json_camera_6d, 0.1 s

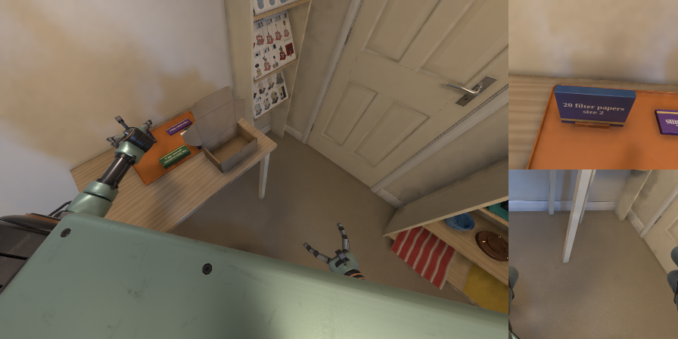R 269 261 655, -20 -45 87, 87 -50 -6, 126, tips 0 -75 146, 12 74 147, -12 74 147. L -548 -170 753, -63 -31 71, 71 -60 38, 126, tips 0 87 138, 12 -86 140, -12 -86 140. Base. Head 12 58. Camera 737, 0 -53 -85
{"right": {"position": [0.269, 0.261, 0.655], "rotation": [-0.457, -0.742, -0.491, 0.867, -0.495, -0.058], "gripper": 0.126, "thumb": [0.000, -0.075, 0.146], "index": [0.012, 0.074, 0.147], "middle": [-0.012, 0.074, 0.147]}, "left": {"position": [-0.548, -0.170, 0.753], "rotation": [-0.309, -0.741, -0.596, 0.709, -0.598, 0.375], "gripper": 0.126, "thumb": [0.000, 0.087, 0.138], "index": [0.012, -0.086, 0.140], "middle": [-0.012, -0.086, 0.140]}, "base": [0.000, 0.000, 0.000], "head": [0.210, 1.012]}

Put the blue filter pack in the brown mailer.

{"right": {"position": [0.269, 0.272, 0.671], "rotation": [-0.458, -0.741, -0.491, 0.866, -0.496, -0.058], "gripper": 0.126, "thumb": [0.000, -0.075, 0.146], "index": [0.012, 0.074, 0.147], "middle": [-0.012, 0.074, 0.147]}, "left": {"position": [-0.548, -0.160, 0.770], "rotation": [-0.309, -0.741, -0.596, 0.709, -0.598, 0.375], "gripper": 0.126, "thumb": [0.000, 0.087, 0.138], "index": [0.012, -0.086, 0.139], "middle": [-0.012, -0.086, 0.139]}, "base": [0.000, 0.000, 0.000], "head": [0.210, 1.012]}
